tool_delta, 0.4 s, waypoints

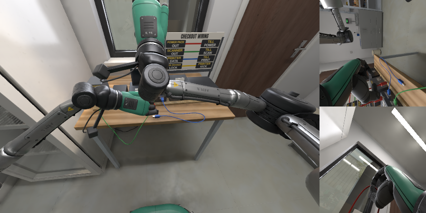R -43 27 386, -7 10 99, -2 -99 10, 0, tips 18 38 107, 20 51 109, 7 45 64, -10 43 56, -22 42 51. L -47 305 318, 24 65 72, -95 1 31, 17, tips 17 -24 106, 17 -70 107, 6 -43 74, -10 -40 66, -22 -39 60. Base. Head -6 34. Camera 1282, 1 68 73, 100 -1 0

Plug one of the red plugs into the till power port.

R502500500500500500501t501506497i500495496m500500500r500500500l501500500 L497495501500500500501t500500500i500500500m500500499r500500499l500499499 B500500500 E500500
